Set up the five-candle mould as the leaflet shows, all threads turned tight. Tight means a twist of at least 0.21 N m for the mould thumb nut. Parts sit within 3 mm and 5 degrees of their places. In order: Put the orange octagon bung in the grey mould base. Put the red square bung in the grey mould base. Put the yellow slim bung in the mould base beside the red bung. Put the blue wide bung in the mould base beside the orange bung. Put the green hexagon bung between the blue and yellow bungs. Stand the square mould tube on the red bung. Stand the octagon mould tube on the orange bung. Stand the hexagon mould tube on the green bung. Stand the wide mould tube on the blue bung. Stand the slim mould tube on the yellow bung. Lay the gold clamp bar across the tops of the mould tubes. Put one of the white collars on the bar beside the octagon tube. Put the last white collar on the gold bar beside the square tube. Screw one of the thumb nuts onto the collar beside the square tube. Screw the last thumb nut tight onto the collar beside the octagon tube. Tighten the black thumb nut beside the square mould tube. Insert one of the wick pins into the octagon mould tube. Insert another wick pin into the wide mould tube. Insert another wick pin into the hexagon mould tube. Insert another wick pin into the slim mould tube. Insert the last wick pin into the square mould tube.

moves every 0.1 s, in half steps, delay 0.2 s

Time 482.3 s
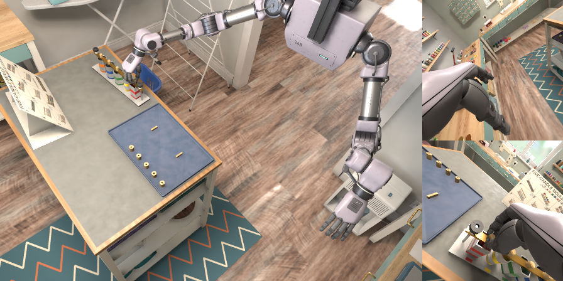C554 R431792543501600498433499426007t515535624i521558625m505558625r488543555l472541551e522732585 L629750352500600500563500578096t515512623i526395624m505394625r484394622l460398603e678744430

hold
hold
R502502500t501508498i500495499m500496499
R502500500t500501500i500499500m500499500
Rt500499500i500501500m500501500
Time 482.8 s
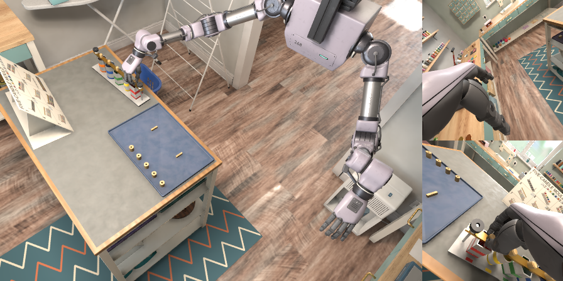C554 R431793543501600498433499426007t515535624i521557625m505558625r488543555l472541551e522733584 L629750352500600500563500578096t515512623i526395624m505394625r484394622l460398603e678744430

hold
Rt500500499i500501499m500501499
Rt500499500i500501500m500501500
Rt500495500i501505500m500505500r500500501
